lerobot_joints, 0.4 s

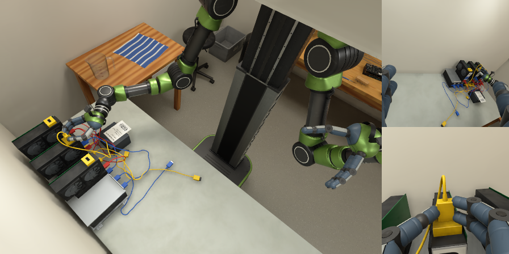R joints 28 14 78 86 -63 3, 721 -387 1122, 100 -9 -3, -9 -100 4, 15, tips 0 -16 143, 12 17 146, -12 16 146. L joints 66 19 137 132 -107 100, 361 355 1426, 81 -50 -29, -40 -85 34, 126, tips 0 75 145, 12 -74 147, -12 -74 147. Torso joints 768. Base. Camera 804 247 1934, -46 -32 -83, -65 76 7
{"right_j1.pos": 27.9, "right_j2.pos": 14.1, "right_j3.pos": 77.6, "right_j4.pos": 85.8, "right_j5.pos": -63.0, "right_j6.pos": 2.9, "right_grip.pos": 12, "right_thumb_x.pos": 0.0, "right_thumb_y.pos": -15.7, "right_thumb_z.pos": 143.2, "right_index_x.pos": 11.5, "right_index_y.pos": 17.0, "right_index_z.pos": 145.7, "right_middle_x.pos": -11.5, "right_middle_y.pos": 16.0, "right_middle_z.pos": 146.1, "left_j1.pos": 66.2, "left_j2.pos": 19.1, "left_j3.pos": 137.3, "left_j4.pos": 132.3, "left_j5.pos": -106.8, "left_j6.pos": 99.5, "left_grip.pos": 100, "left_thumb_x.pos": 0.0, "left_thumb_y.pos": 75.2, "left_thumb_z.pos": 145.4, "left_index_x.pos": 11.5, "left_index_y.pos": -74.1, "left_index_z.pos": 146.5, "left_middle_x.pos": -11.5, "left_middle_y.pos": -74.1, "left_middle_z.pos": 146.5, "t1.pos": 768.4, "forward.pos": 0.0, "left.pos": 0.0, "turn_left.pos": 0.0}

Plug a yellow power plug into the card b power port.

{"right_j1.pos": 27.8, "right_j2.pos": 13.3, "right_j3.pos": 79.8, "right_j4.pos": 85.5, "right_j5.pos": -63.1, "right_j6.pos": 5.1, "right_grip.pos": 0, "right_thumb_x.pos": 0.0, "right_thumb_y.pos": 14.0, "right_thumb_z.pos": 126.3, "right_index_x.pos": 11.5, "right_index_y.pos": -9.4, "right_index_z.pos": 133.5, "right_middle_x.pos": -11.5, "right_middle_y.pos": -11.0, "right_middle_z.pos": 133.1, "left_j1.pos": 66.1, "left_j2.pos": 19.5, "left_j3.pos": 137.3, "left_j4.pos": 132.2, "left_j5.pos": -106.5, "left_j6.pos": 99.8, "left_grip.pos": 100, "left_thumb_x.pos": 0.0, "left_thumb_y.pos": 75.2, "left_thumb_z.pos": 145.4, "left_index_x.pos": 11.5, "left_index_y.pos": -74.1, "left_index_z.pos": 146.5, "left_middle_x.pos": -11.5, "left_middle_y.pos": -74.1, "left_middle_z.pos": 146.5, "t1.pos": 766.8, "forward.pos": 0.1, "left.pos": 0.0, "turn_left.pos": 0.0}
